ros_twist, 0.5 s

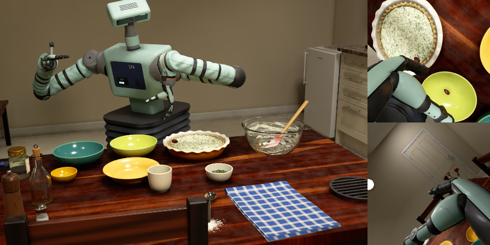R 469 -73 1168, -3 98 17, 100 3 1, 81, tips 13 -10 103, 18 89 104, 3 90 105. L 346 320 967, 44 -61 -66, 53 -42 74, 81, tips 13 10 103, 18 -89 104, 3 -90 105. Camera 1725 1348 1405, -81 -52 -28, -54 84 -3

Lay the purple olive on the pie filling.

right_twist: {linear: {x: 0.001, y: 0.000, z: -0.001}, angular: {x: 0.00, y: 0.00, z: 0.00}}
right_gripper: {position: 0.081}
right_thumb: {thumb_x: 0.000, thumb_y: 0.000, thumb_z: 0.000}
right_index: {index_x: 0.000, index_y: 0.000, index_z: 0.000}
right_middle: {middle_x: 0.000, middle_y: 0.000, middle_z: 0.000}
left_twist: {linear: {x: 0.010, y: -0.152, z: -0.087}, angular: {x: -0.43, y: 0.77, z: 0.56}}
left_gripper: {position: 0.081}
left_thumb: {thumb_x: 0.000, thumb_y: 0.000, thumb_z: 0.000}
left_index: {index_x: 0.000, index_y: 0.000, index_z: 0.000}
left_middle: {middle_x: 0.000, middle_y: 0.000, middle_z: 0.000}
